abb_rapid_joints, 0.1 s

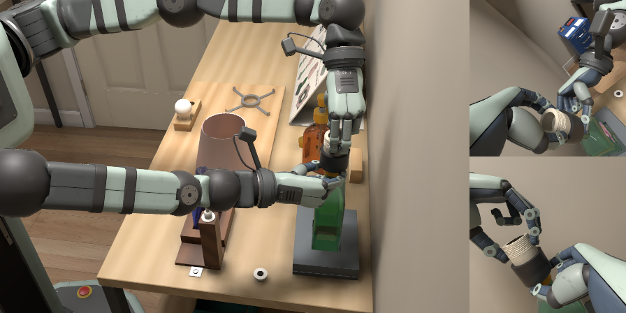R joints 90 -17 47 45 -8 24 30, 662 244 988, 25 95 -20, 97 -26 -1, 14, tips 14 21 104, 14 58 105, 5 38 53, -8 36 46. L joints 108 21 18 25 -42 -69 -38, 663 247 1049, 1 -1 -100, -47 89 -1, 31, tips 13 -16 104, 20 -60 105, 5 -60 105, -8 -36 47. Torso joints 725. Base. Camera 829 -373 1545, -38 67 -64, 89 46 -5
T_ROB_R: MoveAbsJ [89.7,-17.0,47.2,45.3,-7.5,23.7,29.7], vmax, fine, tool0;
T_ROB_R: g_MoveTo 14.0;
T_ROB_R: Set_thumb [13.9,21.5,104.1];
T_ROB_R: Set_index [13.7,58.4,104.7];
T_ROB_R: Set_middle [5.3,37.7,52.9];
T_ROB_R: Set_ring [-8.3,35.8,46.4];
T_ROB_L: MoveAbsJ [107.5,21.3,17.6,25.1,-41.9,-69.5,-38.1], vmax, fine, tool0;
T_ROB_L: g_MoveTo 30.9;
T_ROB_L: Set_thumb [13.0,-16.4,104.4];
T_ROB_L: Set_index [20.0,-59.6,105.2];
T_ROB_L: Set_middle [5.3,-60.2,105.2];
T_ROB_L: Set_ring [-8.4,-36.1,47.0];
Set_torso [725.1];
Set_base [0.0,0.0,0.0];

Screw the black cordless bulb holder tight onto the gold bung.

T_ROB_R: MoveAbsJ [89.5,-17.1,47.1,45.0,-7.5,23.4,29.7], vmax, fine, tool0;
T_ROB_R: g_MoveTo 0.0;
T_ROB_R: Set_thumb [18.0,60.8,83.0];
T_ROB_R: Set_index [19.7,18.8,81.8];
T_ROB_R: Set_ring [-8.3,35.8,46.3];
T_ROB_L: MoveAbsJ [107.8,21.2,17.3,25.3,-42.2,-69.2,-37.6], vmax, fine, tool0;
T_ROB_L: g_MoveTo 15.9;
T_ROB_L: Set_thumb [13.0,-25.9,102.4];
T_ROB_L: Set_index [19.5,-54.6,104.2];
T_ROB_L: Set_middle [5.2,-55.2,103.7];
T_ROB_L: Set_ring [-8.4,-36.2,47.0];
